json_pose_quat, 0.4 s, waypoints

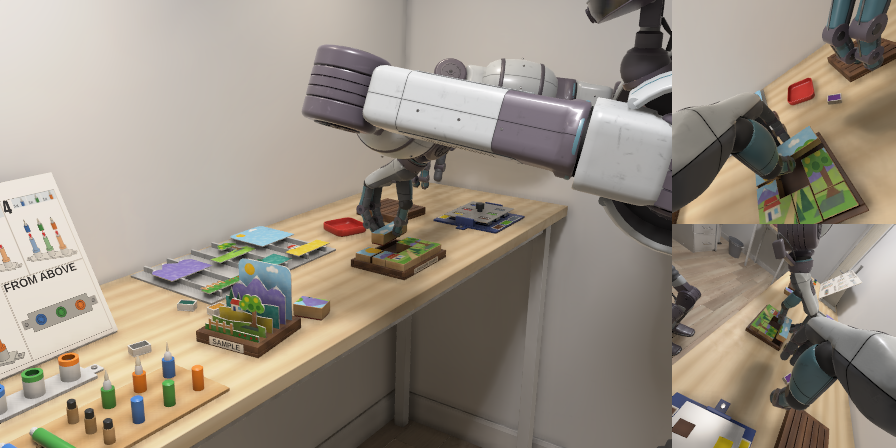R 598 -497 136, 1 0 -100, 24 97 1, 59, tips 21 18 154, 30 97 155, 5 97 155. L 636 -286 70, 0 1 -100, -97 26 0, 26, tips 22 -33 154, 30 -80 154, 5 -79 155. Base. Camera 150 1229 571, 36 -89 -30, -93 -37 0
{"right": {"position": [0.598, -0.497, 0.136], "rotation": [0.003, 0.121, 0.993, 0.002], "gripper": 0.059, "thumb": [0.021, 0.018, 0.154], "index": [0.030, 0.097, 0.155], "middle": [0.005, 0.097, 0.155]}, "left": {"position": [0.636, -0.286, 0.070], "rotation": [0.001, -0.608, 0.794, 0.003], "gripper": 0.026, "thumb": [0.022, -0.033, 0.154], "index": [0.030, -0.080, 0.154], "middle": [0.005, -0.079, 0.155]}, "base": [0.000, 0.000, 0.000]}

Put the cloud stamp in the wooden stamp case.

{"left": {"position": [0.636, -0.286, 0.069], "rotation": [0.002, -0.607, 0.794, 0.002], "gripper": 0.011, "thumb": [0.021, -0.046, 0.151], "index": [0.030, -0.074, 0.152], "middle": [0.006, -0.072, 0.153]}}
